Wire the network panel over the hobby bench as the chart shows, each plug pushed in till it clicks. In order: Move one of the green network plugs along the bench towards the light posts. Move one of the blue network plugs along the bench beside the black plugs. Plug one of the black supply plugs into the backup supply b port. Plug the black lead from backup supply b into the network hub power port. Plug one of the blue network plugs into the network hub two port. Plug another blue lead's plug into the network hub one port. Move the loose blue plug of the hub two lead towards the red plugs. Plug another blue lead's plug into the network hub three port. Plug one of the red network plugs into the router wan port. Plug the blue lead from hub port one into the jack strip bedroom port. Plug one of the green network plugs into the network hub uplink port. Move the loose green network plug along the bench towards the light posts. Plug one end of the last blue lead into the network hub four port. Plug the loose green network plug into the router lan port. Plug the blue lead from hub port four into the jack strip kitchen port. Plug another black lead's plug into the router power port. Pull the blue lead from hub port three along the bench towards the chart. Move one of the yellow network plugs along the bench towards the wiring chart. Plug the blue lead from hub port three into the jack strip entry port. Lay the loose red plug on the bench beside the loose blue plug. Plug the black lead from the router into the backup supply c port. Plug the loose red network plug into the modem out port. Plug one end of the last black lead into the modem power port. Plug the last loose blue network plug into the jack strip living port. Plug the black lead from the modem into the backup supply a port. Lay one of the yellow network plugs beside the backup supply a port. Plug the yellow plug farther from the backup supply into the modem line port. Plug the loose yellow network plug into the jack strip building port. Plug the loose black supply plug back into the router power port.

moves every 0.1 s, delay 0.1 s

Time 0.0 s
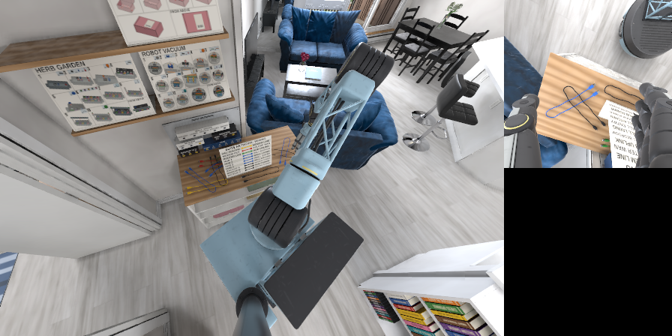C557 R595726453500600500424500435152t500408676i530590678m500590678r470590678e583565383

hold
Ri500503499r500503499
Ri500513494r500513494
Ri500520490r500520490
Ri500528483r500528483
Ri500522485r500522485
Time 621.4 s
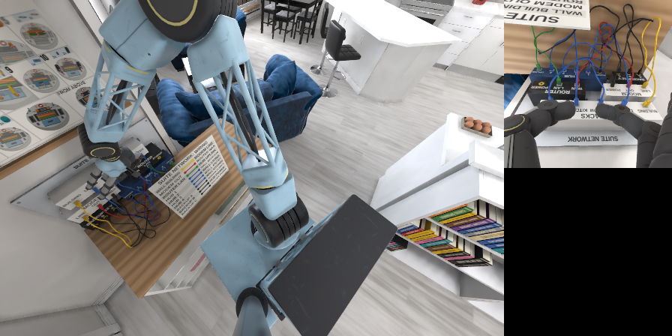C557 R367654355465592517445495417026t500472658i530624657m500521660r470625657e481517346

R528510546497501497500t500504498i500498501m500492497r500498502e523510532
R527510547498501497500t500509495i500495504m500484492r500495505
R524511544498500497500t500501500i500501499m500501500r500500499
R521510540498500497500m500507503r500502498
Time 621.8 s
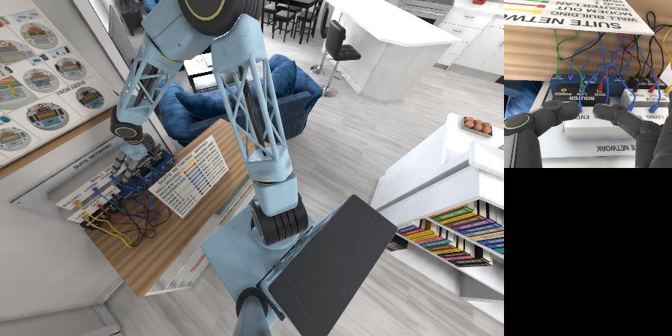C557 R379659375469594514444494418009t500479656i530621660m500511656r470622659e490521359

R516509533r500503497
R512508526499500498500
R507506517
R504504511
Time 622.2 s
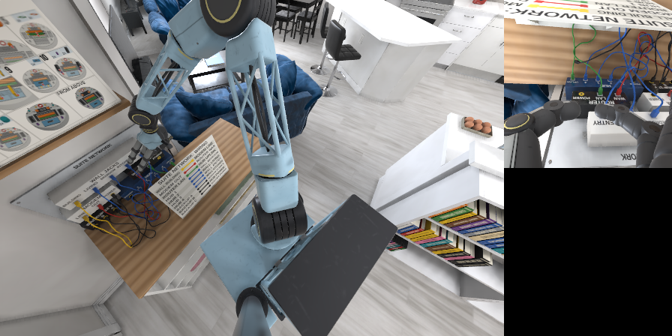C557 R386663389472595512444494418020t500477658i530624657m500520660r470624657e495526367

hold
R501500501
hold
hold
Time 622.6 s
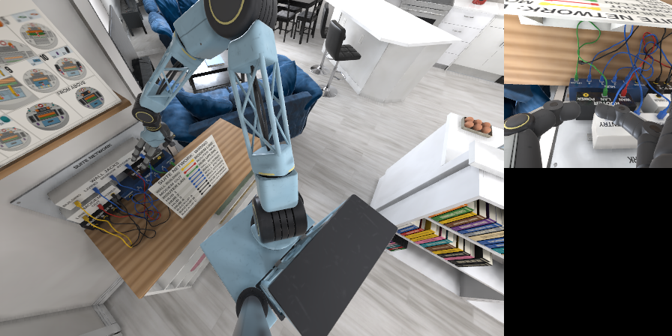C557 R387663391472595512444494418020t500477658i530624657m500521660r470624657e495526367

R501499500499503499500m500501500
R502499501497508499500
R505499503494514500500
R508498505492521500500
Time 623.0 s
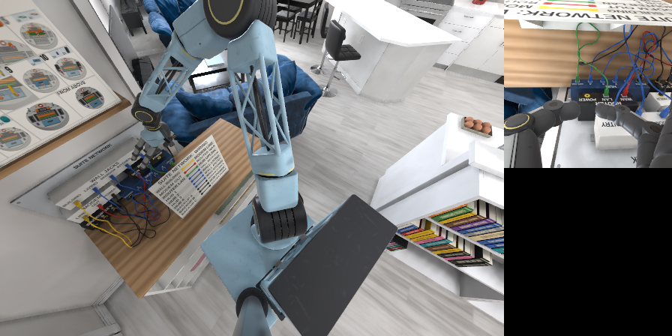C557 R387663391474596511437492423022t500477658i530624657m500521660r470624657e495526367

R510498507490528500500e503499499
R509498507488534501500
R510499508487537501500
R509498508488538500500
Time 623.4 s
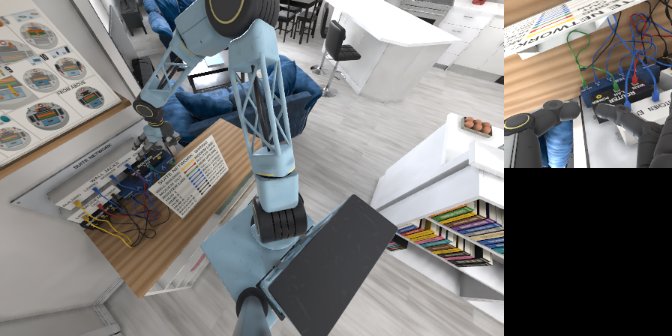C557 R391662394477597507410481460022t500476658i530624657m500522660r470624657e496524365

R507498507488538500500
R505499507489537500500
R504500508489536499500
R502500507489536498500
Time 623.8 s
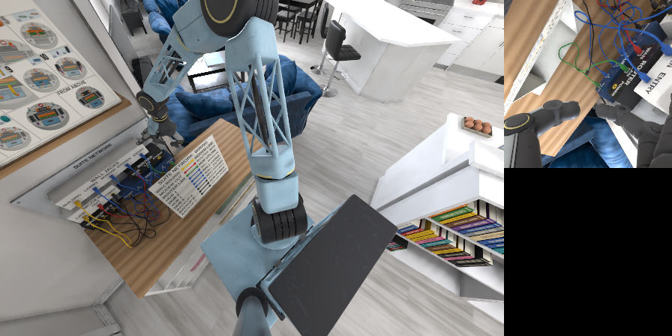C557 R394662397479598502404479519022t500476658i530624657m500522660r470624657e493523362

R501501506489535498500
R500503505489533499500e494503503
R499504505490533499500e494504504
R499505505490533499500e492503502
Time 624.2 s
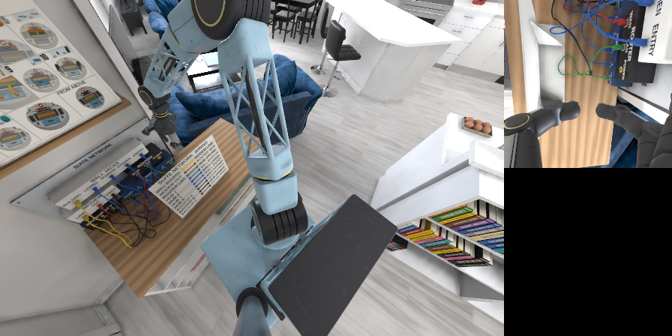C557 R395663399480598496427488568022t500476658i530624657m500522660r470624657e490524363

R498507504491532499500
R498508503491531499500
R498510503491531498500
R497511503492531497500
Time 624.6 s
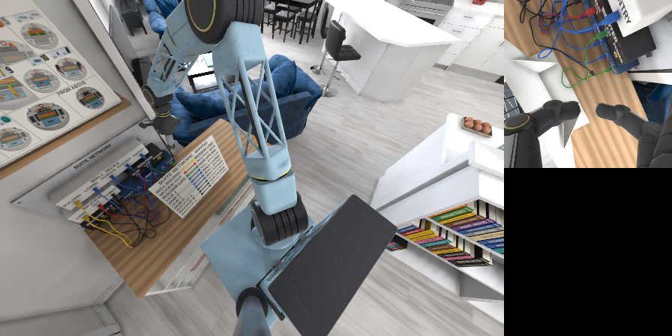C557 R394666401479597491468502595022t500476658i530624657m500522660r470624657e485526363

R497513502492532497500
R496515502492532497500
R496518502491532496500
R495520502490533495500
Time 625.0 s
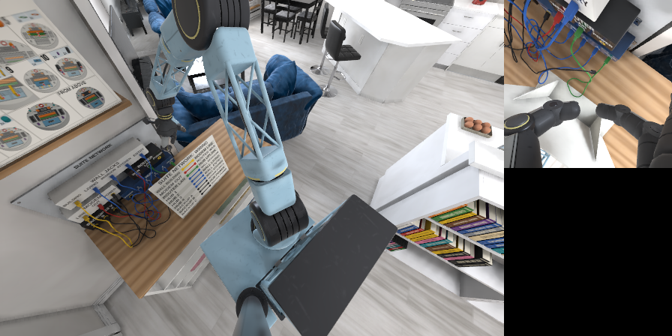C557 R392672402479597489517515597022t500476658i530624657m500522660r470624657e477528363

R495522502490533495500
R495524502490533495500e483515508
R494527502489534495500
R493529502488535495500
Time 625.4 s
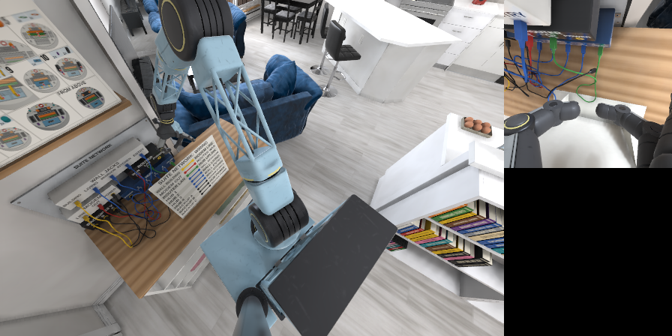C557 R390682403480596483563526573022t500476658i530624657m500522660r470624657e469535366

R492532502488535495500
R493535501488535495500
R493537501488535495500
R492539500488534495500
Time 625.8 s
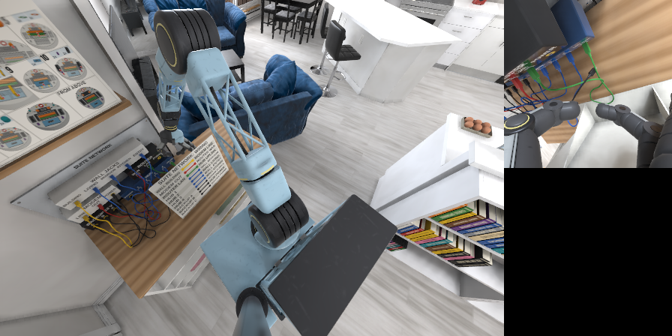C557 R387697403477594477592529525022t500476658i530624657m500522660r470624657e460546371

R492539499488531495500
R493536500488527495500
R495531499490522496500
R496524500492517497500e494522512
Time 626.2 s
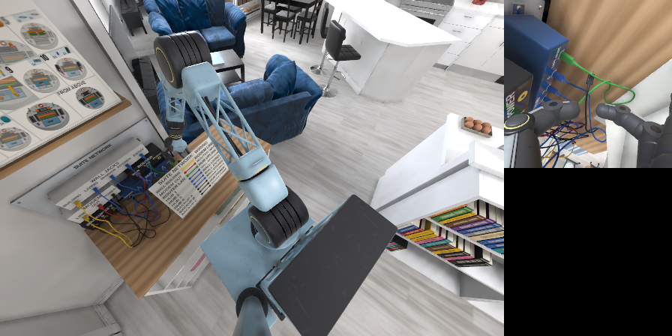C557 R383713403472592471595521477022t500476658i530624657m500522660r470624657e453559377

R497516499495511498500e498515509
R499510500497506499500
R500504500499503499500
R500501500500501500500
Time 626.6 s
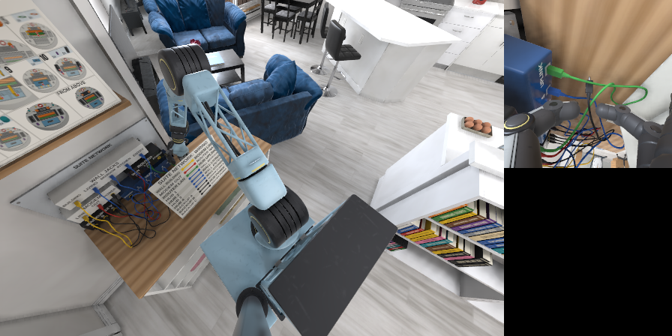C557 R382720403471590468591516461022t500476658i530624657m500522660r470624657e452563379

hold
hold
R500500500500498500500t500502500m500498500
R499500499500495500500t500502499m500497499
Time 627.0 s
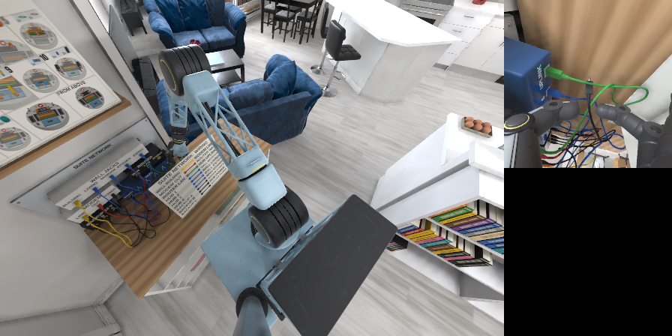C557 R382720403470590469591516461022t500476658i530624657m500522660r470624657e452563379

R499502500499491500500t500505498i500495504m500492496r500495504
R499503500499487500500t500501500i500501500m500499500r500501500
R497504500499483501500t500503499i500497502m500495498r500497503
R496504499499480501500t500499501i500503498m500503502r500502498
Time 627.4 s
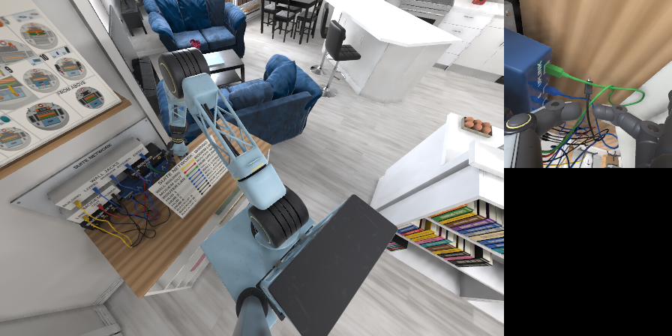C557 R382721402476590463596516476014t500479657i530623659m500517659r470623658e450567380

R497505499498478500500r500501499
R497506499498478500500
R497507498499479500500
R497507497499481500500
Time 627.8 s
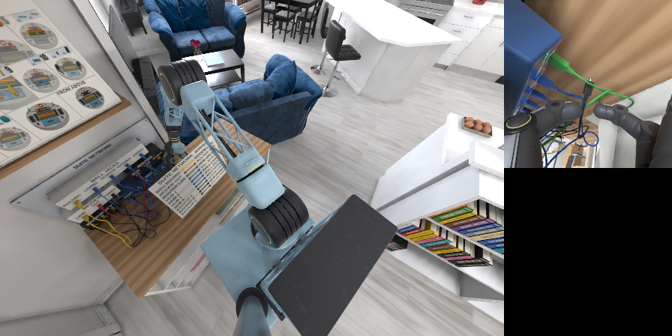C557 R381723402487589456599516504016t500479658i530625657m500519660r470624657e446574381

R497507497499485500500
R498507498499489500500
R499505498499493500500
R500504497
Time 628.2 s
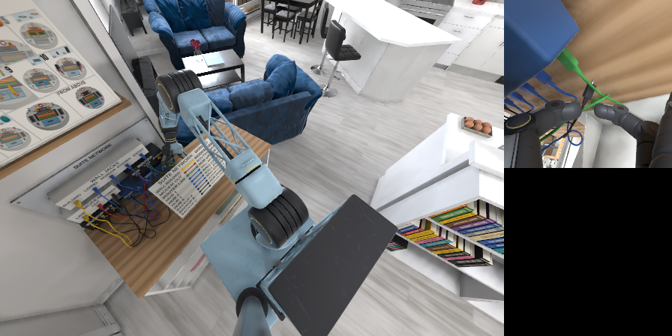C557 R380726401498588453595517528017t500479658i530624658m500519660r470624657e441582381

R500506496
R500507496500500500500
R500507496
R500505497
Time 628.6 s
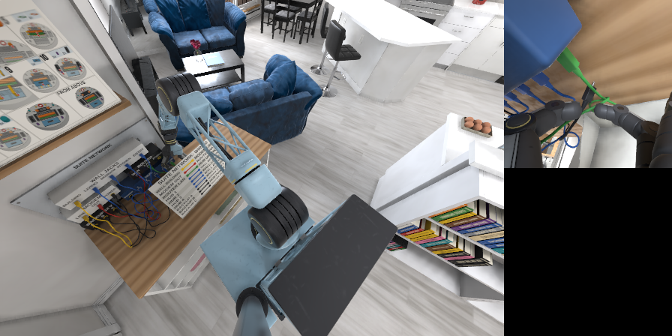C557 R380728399499588452594517529017t500479658i530624658m500519660r470624657e441583381

R500503498
hold
hold
hold
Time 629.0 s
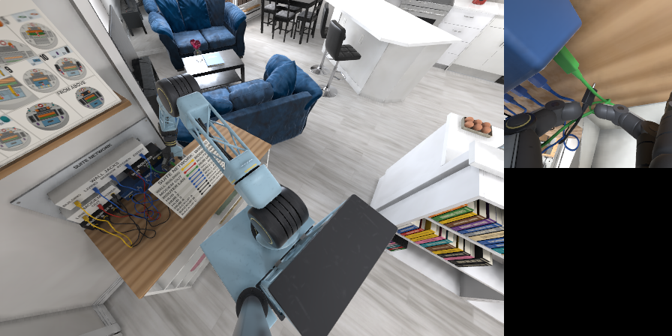C557 R379730398499588452594517529017t500479658i530624658m500519660r470624657e440584381

R500500499t500504500m500497500
R499501499t500505500m500495500
R499500499t500505500
R499499500t500504500m500495500
Rt500503500m500495500
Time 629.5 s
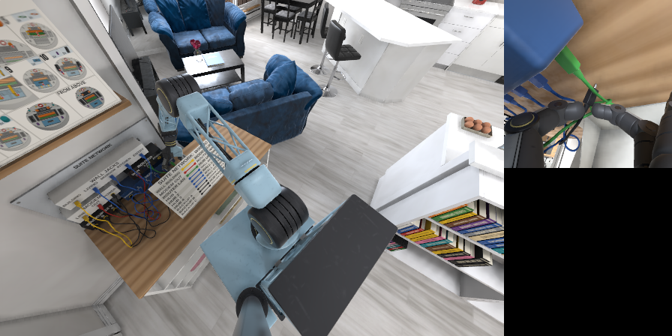C557 R379730398499588452594517529007t500484658i530624658m500514660r470624657e440584381

R500500500t500503500m500495500
Rt500504500m500495500
Rt500504500m500495500
Rt500502498m500496497r500499501
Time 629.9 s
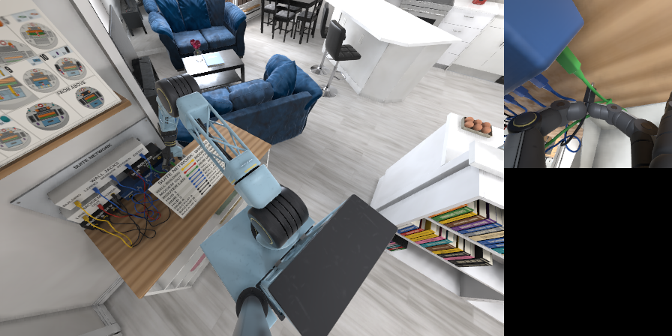C557 R379730398499588452594517529000t500486659i530624658m500510661r470624657e440584381

Rt500508494i500497503m500486490r500494505
R501498499t500513490i500493506m500478484r500493506
R502496498500501501500t500515489i500490508m500477484r500492506
R503492497500502501500t500515491i500492507m500479486r500492506
